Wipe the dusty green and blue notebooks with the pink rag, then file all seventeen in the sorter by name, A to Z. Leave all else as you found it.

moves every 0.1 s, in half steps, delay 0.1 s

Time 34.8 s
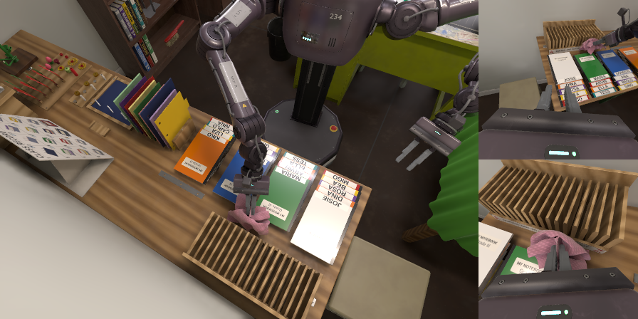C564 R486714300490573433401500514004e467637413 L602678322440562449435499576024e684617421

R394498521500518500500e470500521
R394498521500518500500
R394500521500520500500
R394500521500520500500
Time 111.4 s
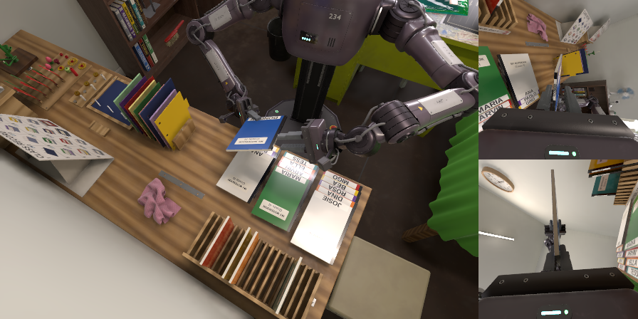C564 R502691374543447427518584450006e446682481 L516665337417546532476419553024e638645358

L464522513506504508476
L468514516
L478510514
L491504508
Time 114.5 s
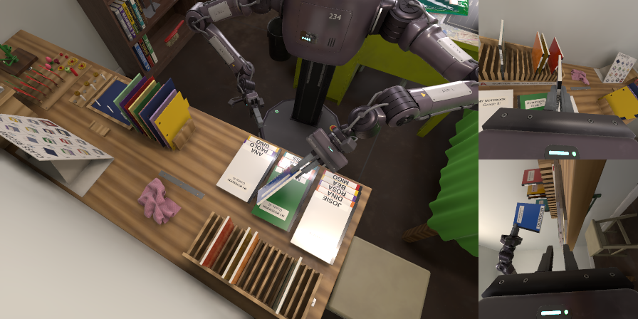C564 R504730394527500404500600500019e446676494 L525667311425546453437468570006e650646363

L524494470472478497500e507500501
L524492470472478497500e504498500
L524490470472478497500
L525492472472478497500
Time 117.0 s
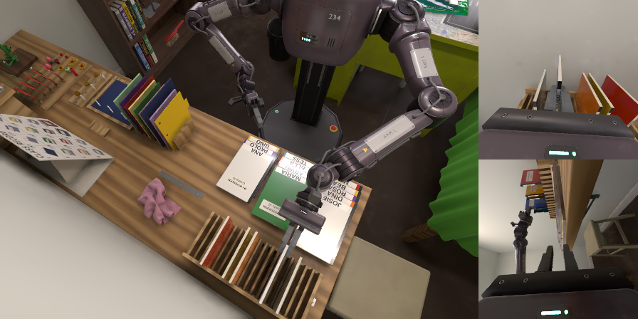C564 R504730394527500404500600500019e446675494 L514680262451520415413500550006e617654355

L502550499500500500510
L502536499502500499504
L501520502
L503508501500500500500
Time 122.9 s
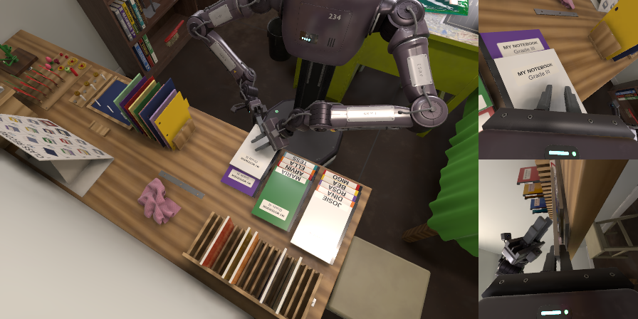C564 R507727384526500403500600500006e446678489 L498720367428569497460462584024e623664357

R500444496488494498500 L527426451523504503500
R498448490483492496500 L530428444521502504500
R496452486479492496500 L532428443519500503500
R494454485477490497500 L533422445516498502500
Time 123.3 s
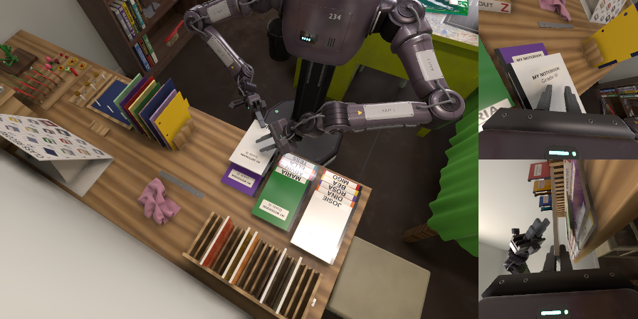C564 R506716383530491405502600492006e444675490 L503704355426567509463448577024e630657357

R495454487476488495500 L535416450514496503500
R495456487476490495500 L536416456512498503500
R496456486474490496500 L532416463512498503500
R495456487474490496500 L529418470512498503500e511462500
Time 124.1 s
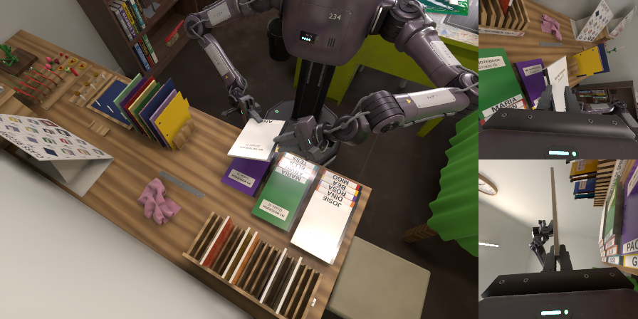C564 R503697376543457421513590458006e445679483 L516669340423560520463432563024e637644357

R495470493483492496500 L515452494512498503500
R498480496490494498500 L510470498510500502500
R499490498495498498500 L506484499505502502500
hold
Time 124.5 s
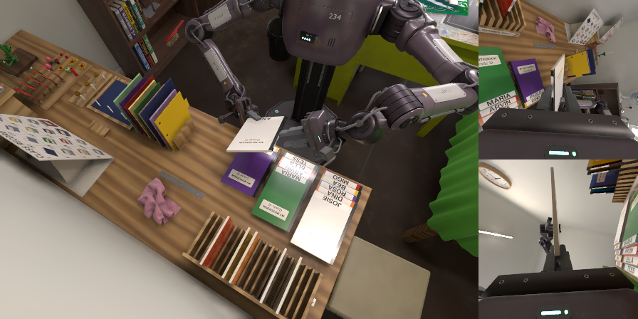C564 R502692374546448428518585450006e445680480 L518661338421557524464426557024e637642358

hold
hold
hold
L501500502
L499502503
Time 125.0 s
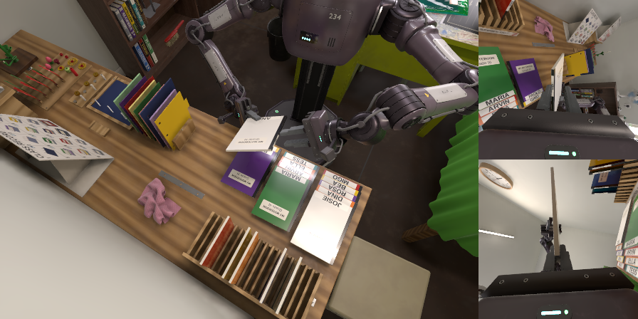C564 R502691374546447428518584450006e446681480 L518660338421556525465426557024e637642358

hold
hold
hold
L498504501502502506500
L492512497507504512500
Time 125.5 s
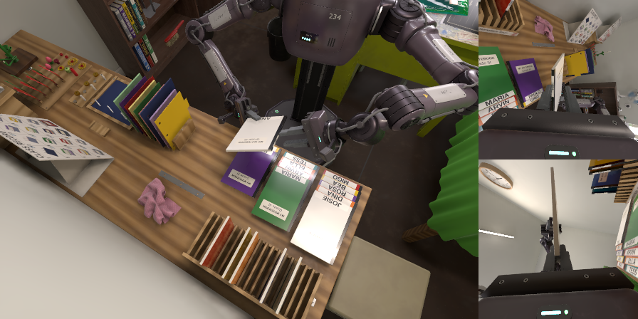C564 R502691374546447428518584450006e446681480 L518661338421556525466425557024e637643357

R503498501 L487524495512508519500
L481528495514510522500
L473528503510508518500
L466522512506504508476
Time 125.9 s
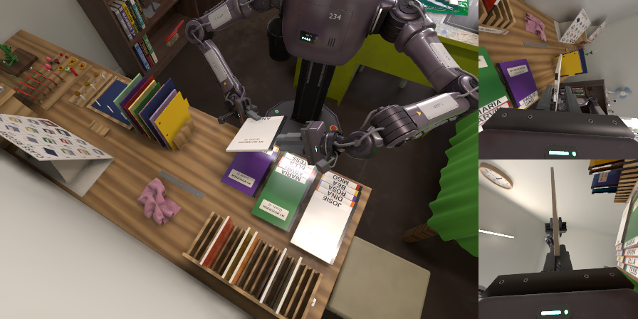C564 R502692374546448428518585450006e446681480 L514666337416542534480417551024e635651357

L468516516
L477510512
L491504508
hold
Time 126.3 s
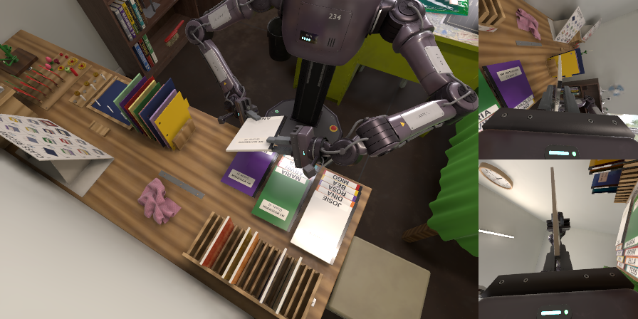C564 R502691374546447428518584450006e446681480 L508669339415539536482415550013e631653356

L501500502
hold
hold
hold
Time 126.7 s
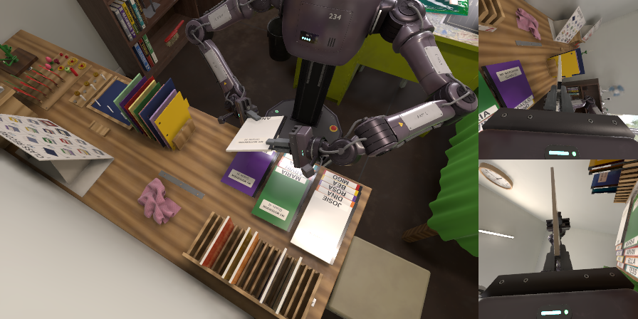C564 R502692374546448428518585450006e446681480 L508670339415539536482415550006e631653356

R503496501498500501513
hold
hold
hold
hold
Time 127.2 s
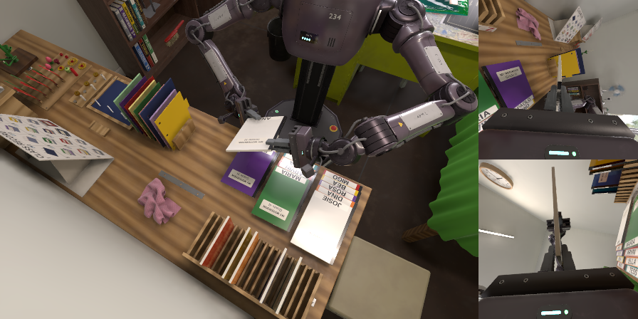C564 R502691374546447428518584449019e446681480 L508670339416540536482416550006e631653356

hold
R505504511 L509492492498498501500
R510512528 L522484475494496501500
R517526545503500501500 L532482463487490499500
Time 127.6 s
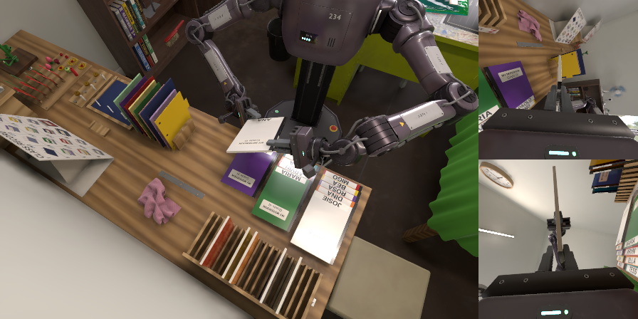C564 R503693377546447428518584449020e446681481 L509669337415540534481417552006e632652357

R520540557507502501500 L539490455479482496500
R516550554514506503500 L543496458472478497500
R509556537521510504500 L541498459472478497500
R503560523527512506500 L540498457474478496500
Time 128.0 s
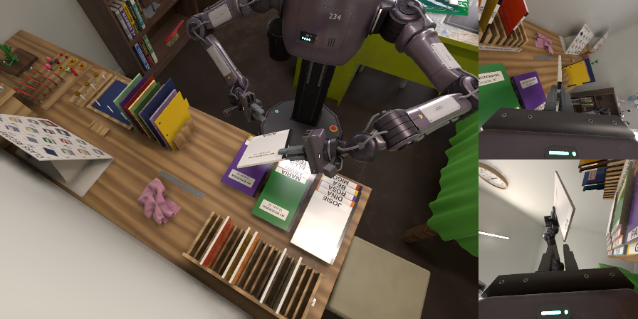C564 R506703387543456421514590458019e446679487 L518668327413547512470429563006e641649359

R498564516529514507500 L540498457474478496500
R496564517529514507500 L542498456474478496500
R497564519531514506500 L543496458474478496500
R497566519531516506500 L543496458472478497500
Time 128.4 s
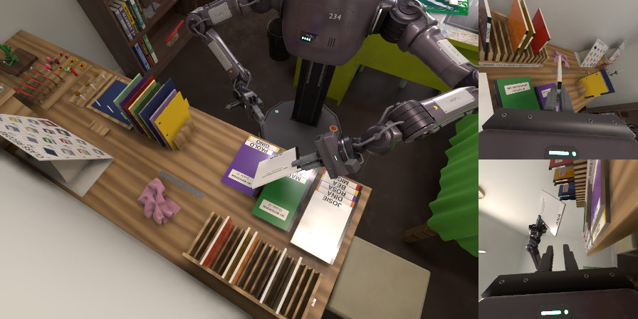C564 R505718391536478409506597478019e446677491 L527667317415551487456444570006e650648363

R497564519531514506500 L543496458472478497500
R498556516527512506500 L543496458474478496500
R498542512519510505500 L543494458474478496500
R499524509512506503500 L543494458472478497500
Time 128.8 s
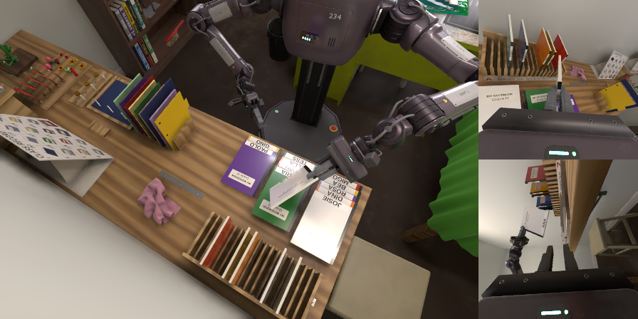C564 R505730394527497404501600497019e446677493 L536667307421548462442460571006e656648367

R500508504 L543494458472478497500
L543494458472476495500
L543492458472476495500
L544492460472478497500
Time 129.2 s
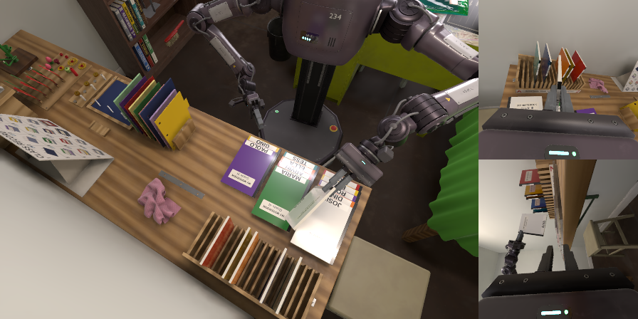C564 R505731394526500404500600500019e446677494 L546666297432540439428478566006e661649371

L544492462472478497500
L546492461472478497500e516500513
R501500502 L544492460472478497500
L540490466477480497500
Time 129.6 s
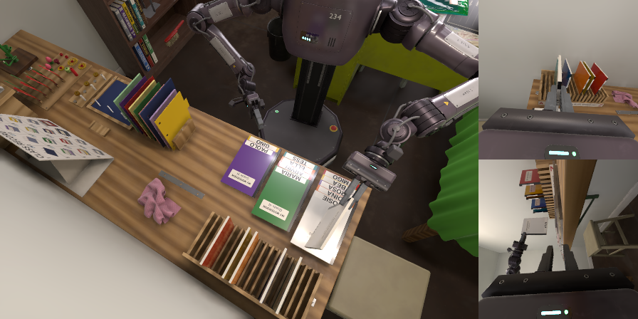C564 R505731394526500404500600500019e446677494 L556664287445527421417493556006e664649374

L531494476481486497500
L520494485488492498500
L509498496496496500500
hold
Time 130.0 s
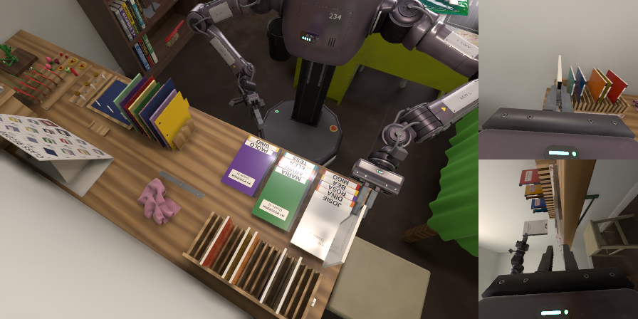C564 R505731394526500404500600500019e446677494 L560664283451521415413500550006e665650375

hold
hold
L499496503498500501500
hold
R498498501 L499498503
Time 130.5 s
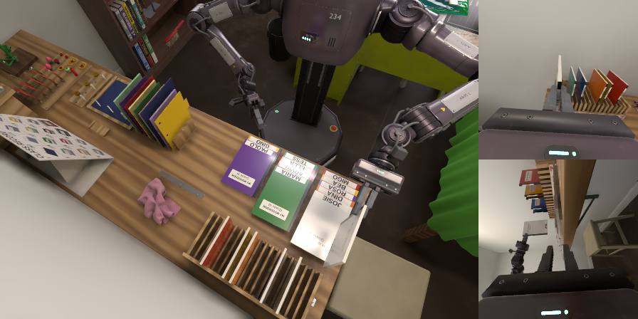C564 R505731394526500404500600500019e446677494 L560664283451521415413500550006e665650375

hold
hold
hold
L488498483
L473500462
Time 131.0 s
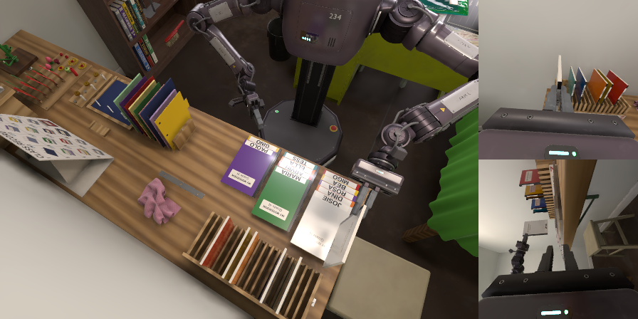C564 R504731394526500404500600500019e446677494 L560664283451521415413500550006e664651373

R500500500 L456502436
L447502421498500501500
L445504417
L449508422
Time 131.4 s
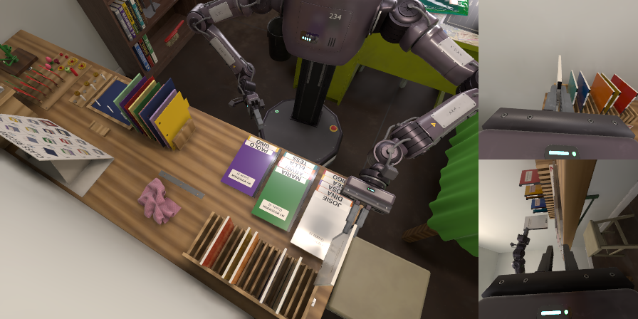C564 R504731394526500404500600500019e446677494 L549665267451520415413500550006e649654363

L457518434
L466530445496500502500e433508474
L474538455
L480544463
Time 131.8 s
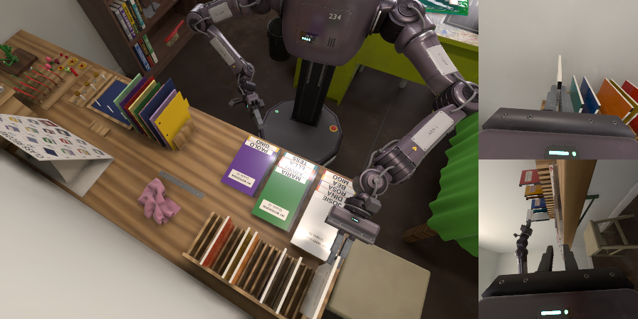C564 R504731394526500404500600500019e446677494 L540671252451519415413500550006e635656358

L489552479
L498556494
L500554500
L500550500500500500510
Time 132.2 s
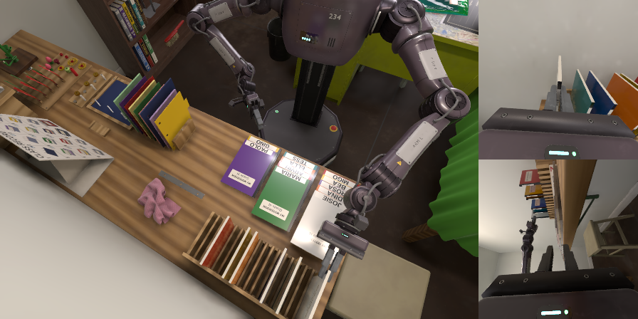C564 R504731394526500404500600500019e446677494 L538683248451519415413500550006e629660357

L500534500502500499504
L501522502
L501510502
hold
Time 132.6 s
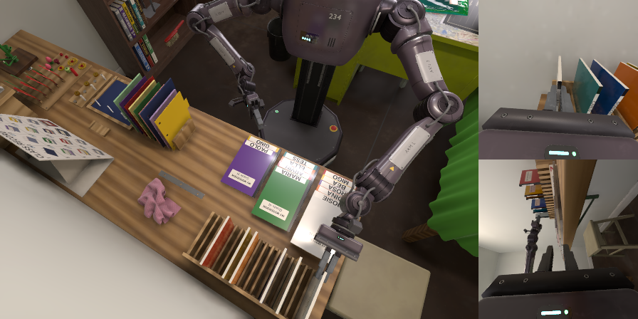C564 R504731394526500404500600500019e446677494 L538690248451520415413500550015e628662358

hold
hold
hold
hold
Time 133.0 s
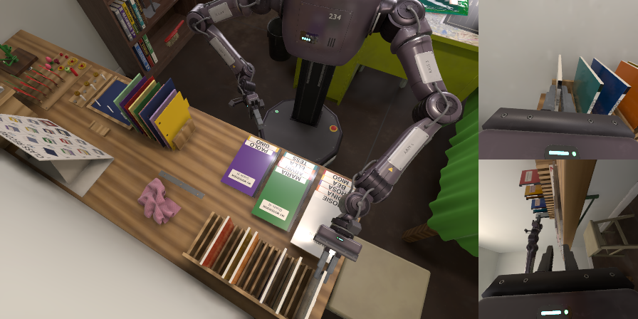C564 R504731394526500404500600500019e446677494 L537690248451520415413500550010e628663358

hold
hold
hold
L501496502
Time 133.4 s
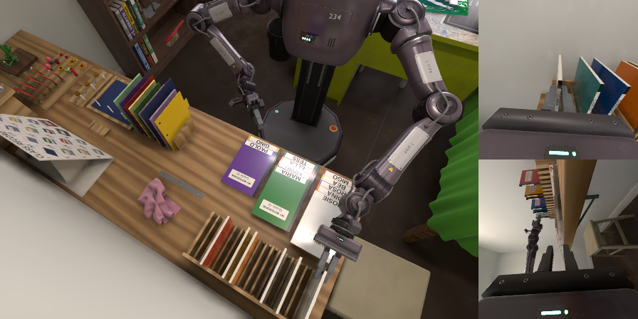C564 R504731394526500404500600500019e446677494 L538690248451520415413500550010e628663358

hold
hold
hold
hold
L512492519
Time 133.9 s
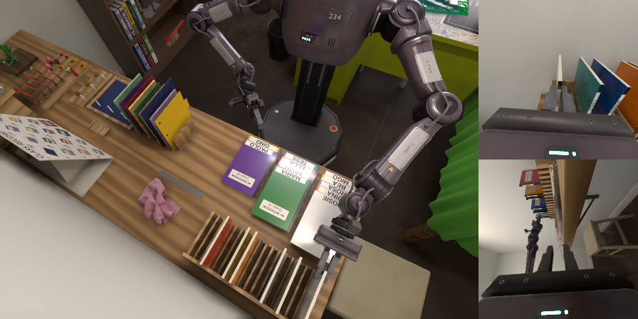C564 R504731394526500404500600500019e446677494 L538690248451520415413500550010e628662358

L519488540502500499514
L516490563504502498500
L503496579507508497500
L476510586514514496500
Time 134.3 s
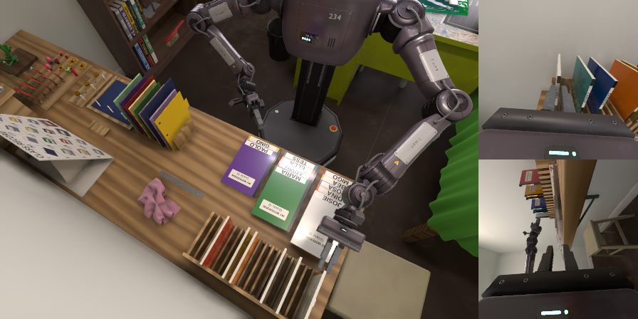C564 R504731394526500404500600500019e446677494 L540688256451522416414500551016e636662359

L451524590517518495500
L440532593519520494500
L442532594521520493500
L443532596521520493500
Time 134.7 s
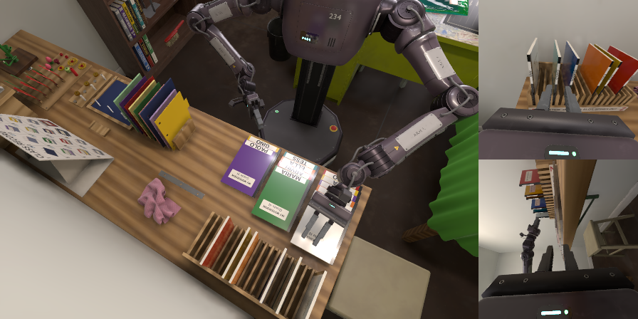C564 R504731394526500404500600500019e446677494 L532693275442533426421496561024e641661361

L442532594521520493500
L442532594521522493500e476498490
Re497498493 L444532593521522493500
L445530595521520493500
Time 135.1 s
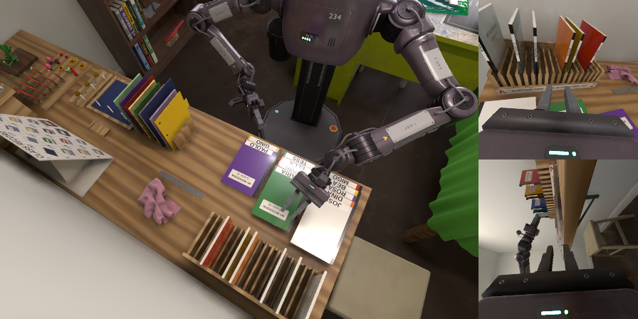C564 R504731394526500404500600500019e446677493 L517702299433549444432488572024e637661360

L445530595521520493500
L445530595519520494500
L445530595519520494500
L446530597521520493500
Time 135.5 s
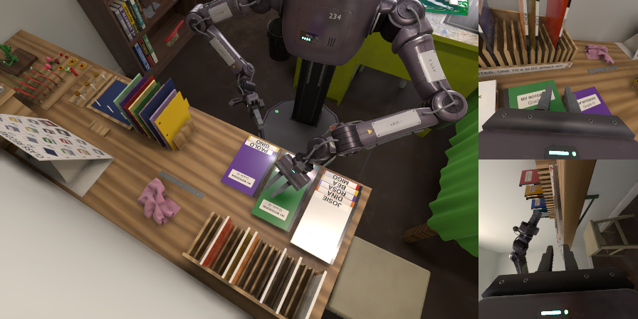C564 R504731394526500404500600500019e446677493 L506708317429558461441481579024e631663358

L446530597521522493500
L447530594521520493500
L450528591519518494500
L459522576516516496500
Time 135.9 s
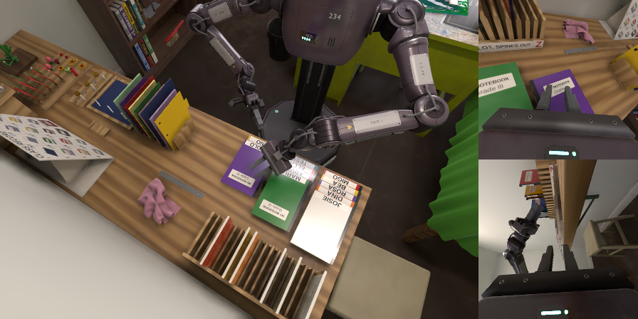C564 R504731394526500404500600500019e446677493 L492716341428567485454469583024e616666357

L473514553512512497500
L488506527
L499500509502502499500
hold
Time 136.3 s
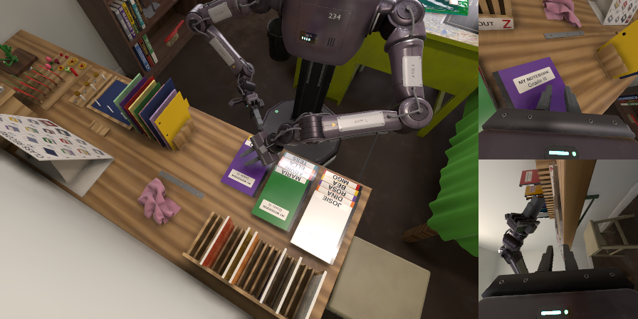C564 R504731394526500404500600500019e446677493 L487719350428570494459465584024e612667358

hold
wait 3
L502498499
hold
hold
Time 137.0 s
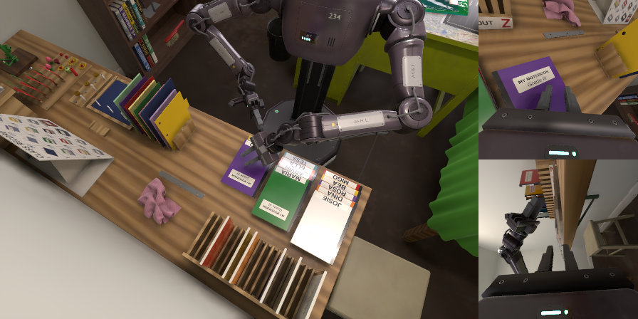C564 R504731394526500404500600500019e446677493 L487719350429570495459465584024e612667358

hold
R504500494 L503530501
R506500484 L503558501501500502500
R508500473 L503550503
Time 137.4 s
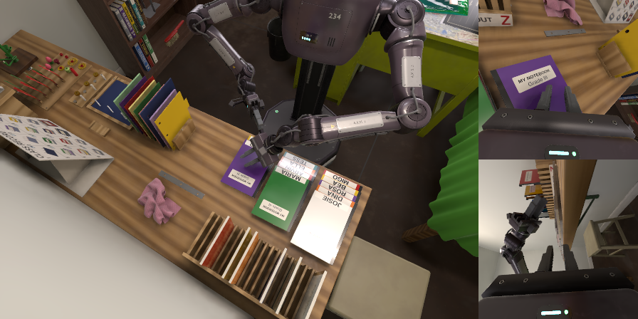C564 R505731392526500404500600500019e446678492 L487725350428570495459464584024e612670359

R508502468 L504524505
R506502473 L512510519
R505500481502500499500 L525506537
R504498490 L536506559
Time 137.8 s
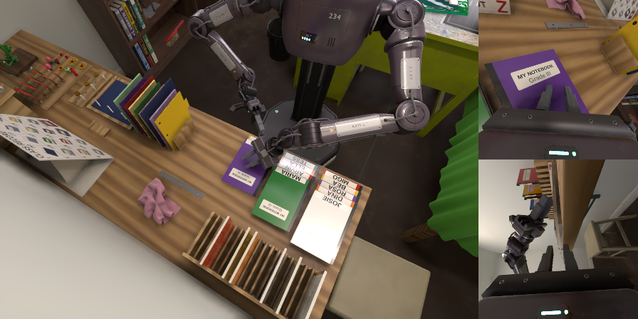C564 R506732386526500404500600500019e447680489 L489728354428569494460464584024e615672359

R503498497500500500480 L543506571
R504498498 L540506563
R504498494 L529506548
L516506528
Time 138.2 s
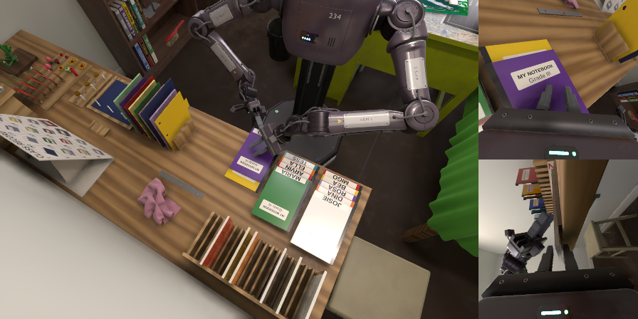C564 R506732385526500404500600500019e447681489 L496728366427569494459464584024e622674361

R502500499
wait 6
R503496501
hold
hold
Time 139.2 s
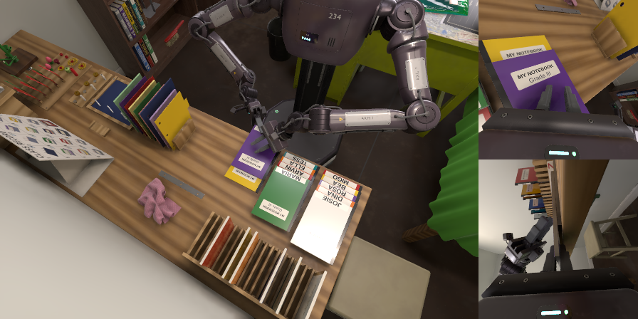C564 R506732385526500404500600500006e447681489 L497728367428569494459464584024e622674361

R503488501 L505482502e497484493
R503476501 L506456499504502498500
R502460499498500501500 L513434484513502501500
R502450499496498500500 L523428466521504504500
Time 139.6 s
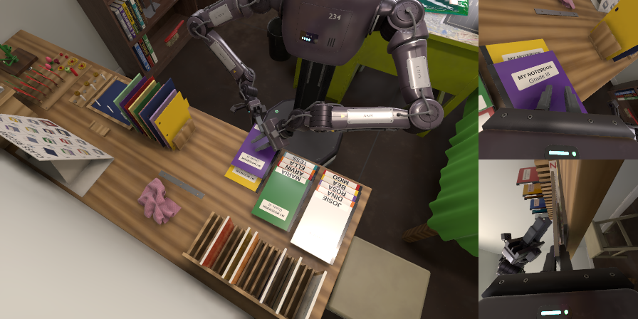C564 R506727385526500404500600500006e446678490 L498720366428569498460461583024e623670359

R499446494488496498500 L530426453524504505500
R498446490483494496500 L534428447521502504500
R496448486479492496500 L535424444518500501500
R494452485476492495500 L536420446514498503500
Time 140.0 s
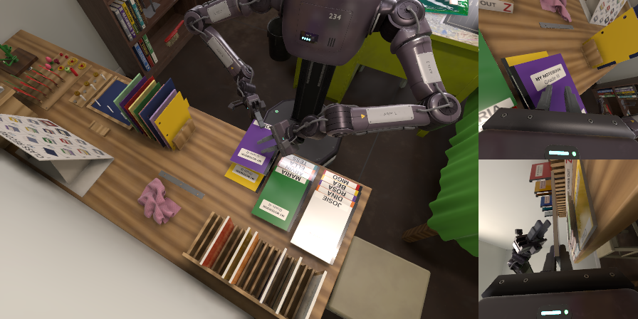C564 R506716383531489405503599490006e444675490 L505704354426566510462447576024e630662358

R494454485476492495500 L535416450512498503500
R496452484476492495500 L535412455514498503500
R496452484476490495500 L532412463514498503500
R496452484476490495500 L529414470512498503500
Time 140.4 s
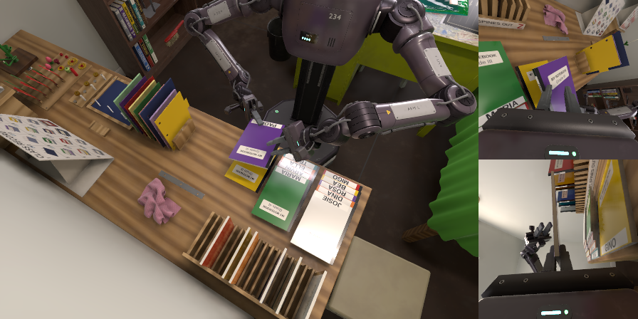C564 R504707379535474410507596475006e445676488 L511687345424564515462439570024e633657358

R495452487476492495500e501510476 L526418478512498503500
R495452487475492493500 L522424484512498503500
R495454487476490495500 L517430488512498503500
R495458487479492496500 L514434492513498505500
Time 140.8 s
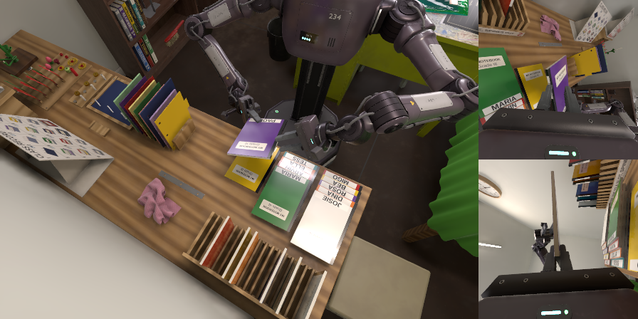C564 R503696376541455421515589457006e445679483 L517668339422559520463431562024e635649357

R496468491483494496500 L510450493510500504500
R500480496490496496500 L509468496510500502500
R499488498 L506484499505500502500
hold
